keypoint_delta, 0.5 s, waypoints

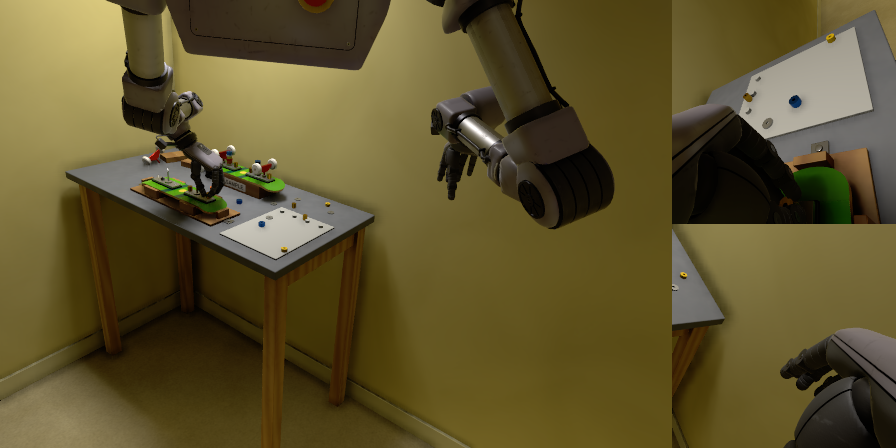R 285 343 978, 0 100 0, 9 0 100, 96, tips 15 -12 123, 26 105 124, 5 106 125, -16 106 122, -40 102 103. L -324 501 1209, 0 100 1, -99 0 12, 4, tips 17 -38 124, 21 -56 124, 5 -58 125, -11 -40 60, -27 -37 54. Base. Camera 1348, 4 43 90, 100 -8 0

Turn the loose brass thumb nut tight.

R500500500500500500500500500 L502498501505501502495501499t499490497i500504499m500506498r500499498l500499498 B500500500
